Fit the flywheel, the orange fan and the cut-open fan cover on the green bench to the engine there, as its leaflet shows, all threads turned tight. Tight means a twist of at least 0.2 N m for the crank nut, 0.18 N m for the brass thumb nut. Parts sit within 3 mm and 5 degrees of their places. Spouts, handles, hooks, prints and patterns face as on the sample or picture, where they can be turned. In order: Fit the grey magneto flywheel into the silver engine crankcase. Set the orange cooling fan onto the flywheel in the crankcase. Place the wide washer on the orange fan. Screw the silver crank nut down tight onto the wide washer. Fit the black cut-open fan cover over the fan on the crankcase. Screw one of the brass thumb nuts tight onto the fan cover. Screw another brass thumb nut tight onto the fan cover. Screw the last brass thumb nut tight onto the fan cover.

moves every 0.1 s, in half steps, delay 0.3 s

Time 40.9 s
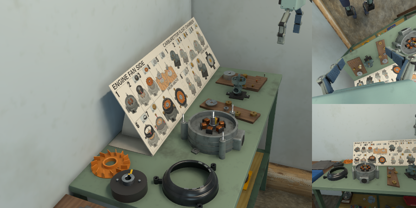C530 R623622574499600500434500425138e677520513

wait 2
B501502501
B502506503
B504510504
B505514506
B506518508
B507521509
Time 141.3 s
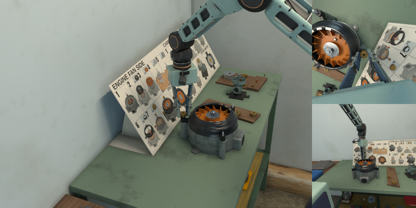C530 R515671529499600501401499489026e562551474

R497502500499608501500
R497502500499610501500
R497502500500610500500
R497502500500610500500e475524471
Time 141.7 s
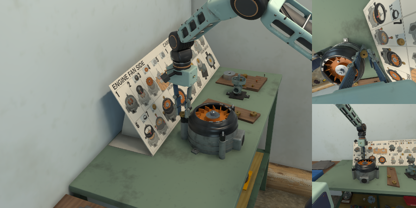C530 R515671529499600500424499564026e558554469

R497502500499610501500
R497502500499610501500
R499502499499610501500
R499502499497608500500
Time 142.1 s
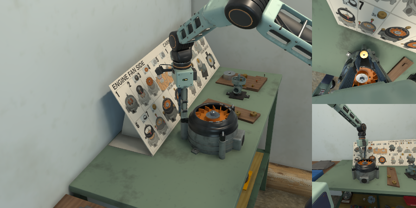C530 R514671529499600501506499600026e552559462

R499502499497602500500
R499502499499562501500
R499502499499522501500
hold
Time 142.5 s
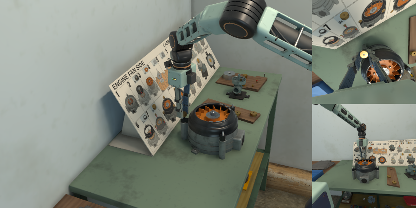C530 R514671529499600501570500572026e549562458

hold
R499496499499500501510
R499490499499492501506
R499490499499452501500
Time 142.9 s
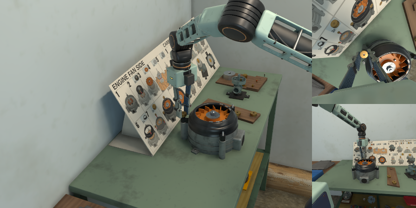C530 R514671529499600501582500557026e548564457

R503496500500412500500e512484516
R501500501500392500500
R501500501500388500500
R501500501500388500500
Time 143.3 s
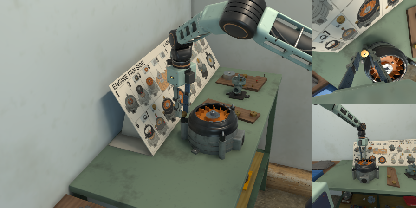C530 R514669529498600500567501575032e549562457

R500500500500390500500
R500500500500388500500
R501500501500390500500
R500500500500390500500
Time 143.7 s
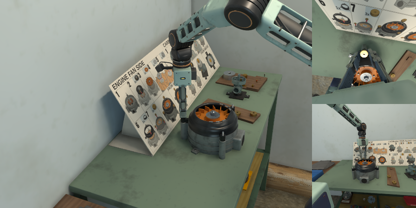C530 R514669529499600500480500598032e554557463

R500500500501392501500e516484520
R500500500501392501500
R501500499500390500500
R500500500500388500500
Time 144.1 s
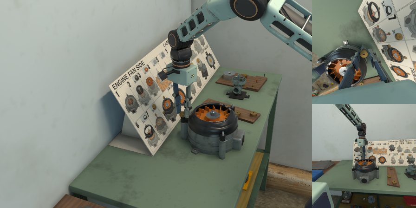C530 R514669529499600500420499559032e557554468

R500500500500390500500
R500500500500390500500
R500500500500392500500
R500500500500390500500
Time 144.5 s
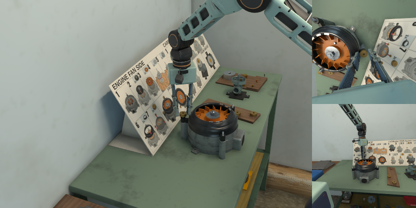C530 R514669529499600500402499481032e562551473

R500500500500390500500
R500500500500388500500
R500500500500390500500
R500500500500390500500
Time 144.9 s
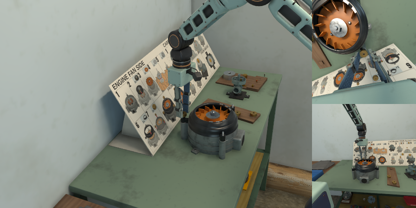C530 R514670529499600500456500410032e568549481

R500500500500390500500e518498522
R500500500500390500500
R500500500500390500500
R501500501500390500500
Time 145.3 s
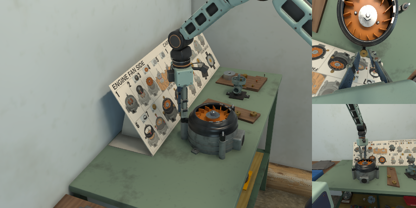C530 R514670529499600500537500407032e572548486

R500500500500390500500
R500500500500392500500
R500500500500392500500
R500502500499390501500
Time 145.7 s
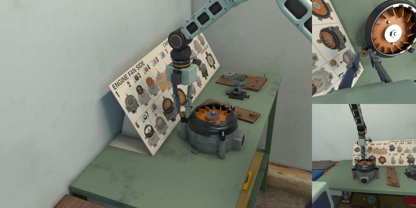C530 R515670529500600500594500465032e576549492

R500504500499390501500
R500504500501390501500
R501504499501398501500
R501502499500436500500
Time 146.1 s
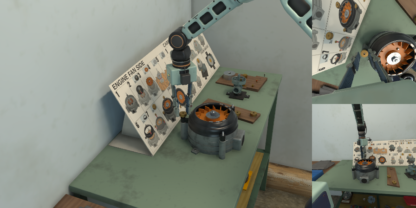C530 R515670529499600500589501545032e581551499

R500500500500478500500
hold
R500500500
R500500500500502500468
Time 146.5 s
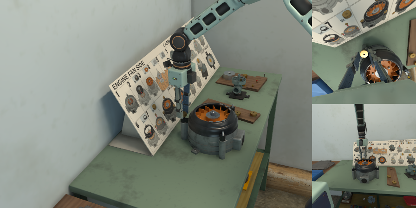C530 R515670529499600500557500582032e584552502

hold
R500500500
hold
R499500499500506500500
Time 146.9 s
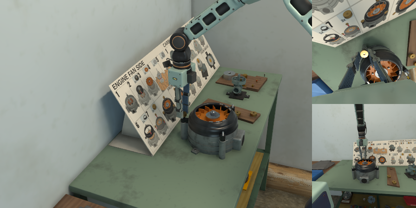C530 R515670529499600500558500582027e584552502

R499500499500546500500
R499500499499588501500
R499500499500606500500
R499500499500610500500
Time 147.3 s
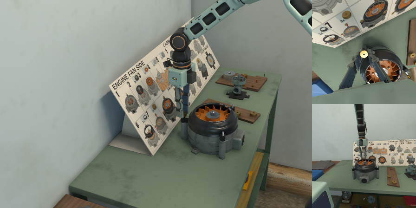C530 R515670529499600500569500573026e583552501

R499500499499612501500e475492468
R499500499499610501500
R499500499499608501500
R499500499499612501500
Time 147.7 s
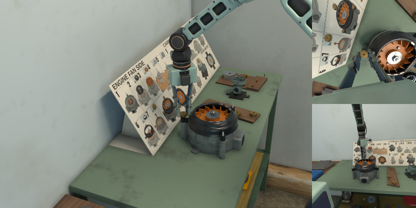C530 R515670529499600500599501510026e580550497

R499500499500612500500
R499500499500610500500
R499500499500610500500
R499500499500610500500
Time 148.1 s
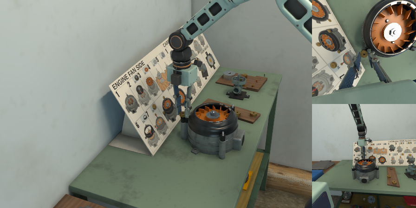C530 R515670529499600500575501434026e575549490

R499500499500610500500
R499500499500612500500
R499500499500612500500
R499500499500610500500
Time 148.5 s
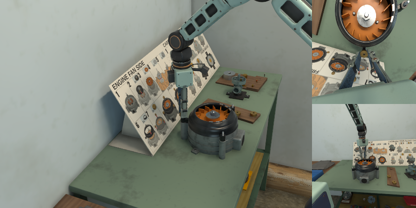C530 R515670529499600500502500400026e570549485

R499500499499608501500
R497500500500608500500e475510468
R497500500500612500500
R499500499500610500500
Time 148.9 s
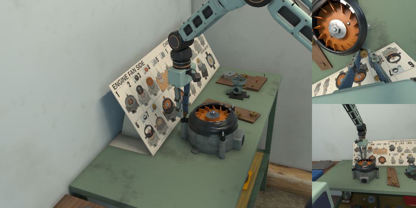C530 R515670529499600500428500431026e566550479

R499500499500608500500
R499500499500610500500
R499500499500612500500
R499500499500610500500
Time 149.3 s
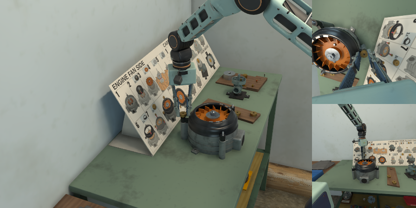C530 R515670529499600500401499516026e560552471

R499500499500610500500
R499500499500612500500
R499500499500610500500
R499500499500610500500e478524474
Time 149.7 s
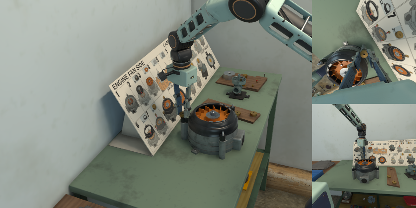C530 R514670529499600500438499578026e556555467

R499500499500608500500
R499500499500610500500
R499500499500610500500
R499500499500602500500
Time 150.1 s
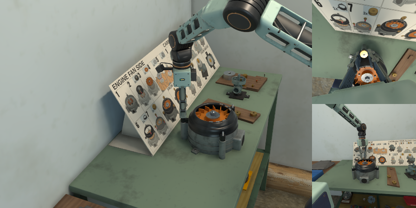C530 R514670529499600500525500597026e551560460

R499500499500566500500
R499500499500524500500
hold
hold
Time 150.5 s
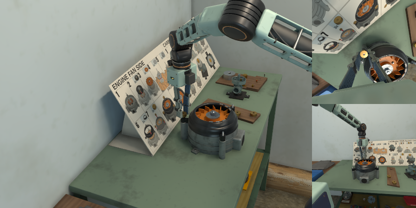C530 R514670529499600501581500559026e548564457

R499496499499500501510
R499492499500492500506
R499492499500452500500
R503498500500412500500e511484514
R501500501500394500500
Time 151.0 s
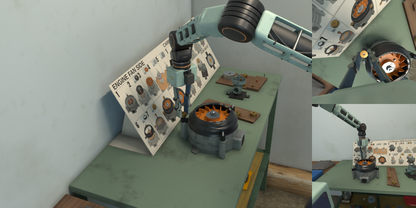C530 R514670529499600500582501557026e548564457

R501500501500390500500
R501500501500390500500
R501500501500390500500
R501500499500390500500
